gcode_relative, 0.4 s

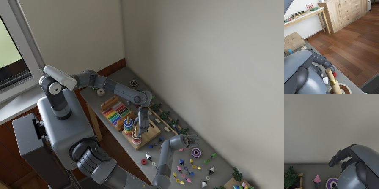R 637 -186 165, 10 36 -93, 94 -34 -2, 48, tips 17 2 124, 27 90 125, 6 43 74, -13 40 67. L 400 21 169, -34 8 -94, 17 99 2, 48, tips 17 -2 124, 28 -90 125, 6 -44 74, -13 -40 66. Camera 67 -662 1479, 30 55 -78, 88 -48 -1

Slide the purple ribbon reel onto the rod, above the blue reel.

T1 G91 G1 X33.7 Y-32.0 Z-55.3 A-1.0 B-0.6 C-13.2 S48.3
T2 G91 G1 X10.9 Y8.6 Z68.8 A0.2 B0.1 C3.7 S48.0
